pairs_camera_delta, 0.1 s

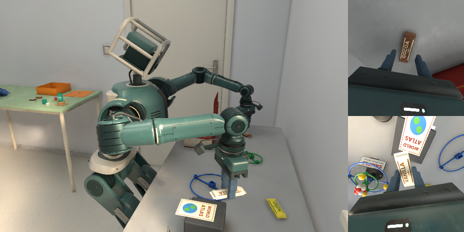R 153 210 730, 1 94 34, -24 -33 91, 31. L 399 59 1475, 1 94 33, -85 19 -49, 52. Base. Camera 611, -1 -94 -34

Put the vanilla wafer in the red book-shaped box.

R: position x=+0 y=+0 z=+0 grip=-2 | L: position x=+1 y=+28 z=+7 rotation rx=+0.2 ry=-0.3 rz=-0.1 | base forward=+0 left=+0 turn_left=+0.0
